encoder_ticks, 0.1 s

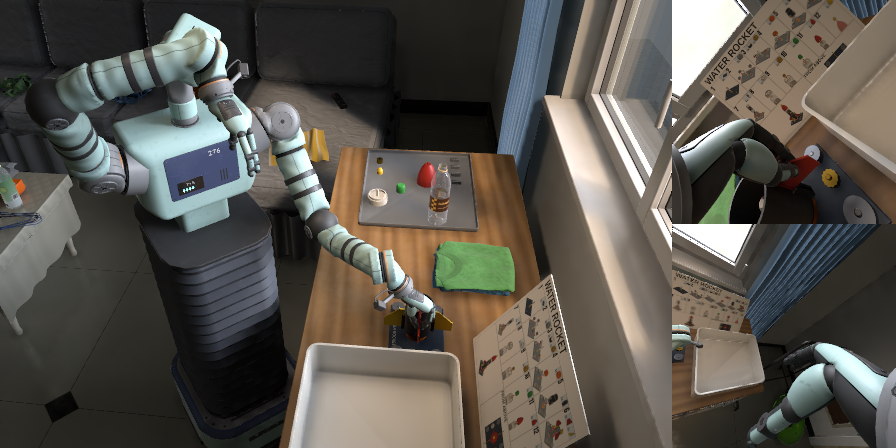R joints 149 48 -91 90 -102 105 -142, 405 -11 644, 0 0 -100, 100 0 0, 81, tips 13 -10 103, 18 89 104, 3 90 105. L joints 37 6 10 77 5 -98 76, 589 319 123, 3 0 -100, -66 -75 -2, 0, tips 12 -32 105, 16 -44 104, 4 -44 105. Torso joints 293. Base. Camera 1295 -353 1242, -66 40 -63, 54 84 -2
3743,2599,1014,3068,882,3239,433,81,13,-10,103,18,89,104,3,90,105,2468,2116,2156,2925,2110,931,2916,0,12,-32,105,16,-44,104,4,-44,105,293,0,0,2048

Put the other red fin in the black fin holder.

3744,2599,1014,3067,882,3240,433,81,13,-10,103,18,89,104,3,90,105,2468,2117,2156,2923,2110,933,2916,0,13,-41,101,16,-39,102,4,-41,104,293,0,0,2048
